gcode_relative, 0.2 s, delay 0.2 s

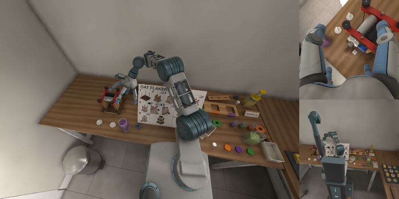R 429 443 154, -49 39 -78, 85 0 -53, 155, tips 0 -88 160, 98 0 156, 0 86 160, -98 0 156. Base. Head 10 55. Camera 11 176 767, 56 10 -82, 17 -98 0

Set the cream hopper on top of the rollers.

G91 G1 X0.0 Y0.1 Z4.8 A0.0 B0.0 C0.0 S160.4
M100 (thumb) 0.0 4.7 -0.5
M100 (index) -5.7 0.0 -0.6
M100 (middle) 0.0 -6.1 -0.6
M100 (ring) 6.4 0.0 -0.6
